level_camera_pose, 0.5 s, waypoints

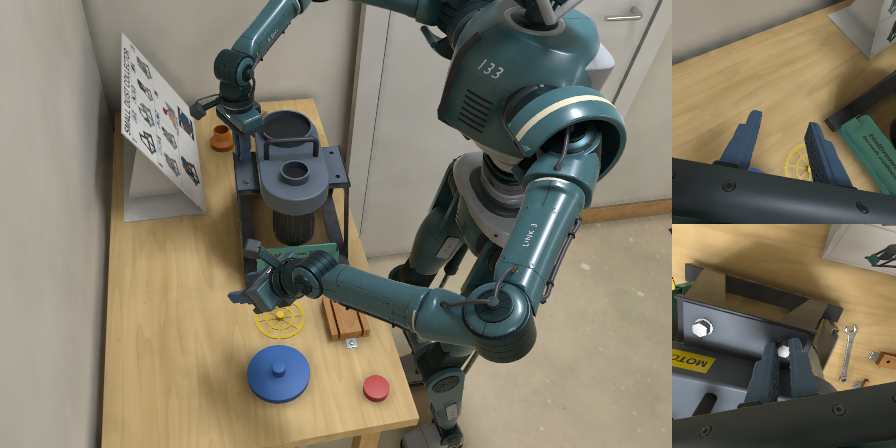R -146 861 1041, 4 100 0, -63 3 78, 12. L -109 898 700, -61 69 39, 53 0 85, 45. Base. Camera 1084, 5 72 70, 100 -6 0
R463715510504600500437503578012 L473725425439569539553500585045 B500500500

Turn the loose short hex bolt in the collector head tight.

R464716510504600500538498592008
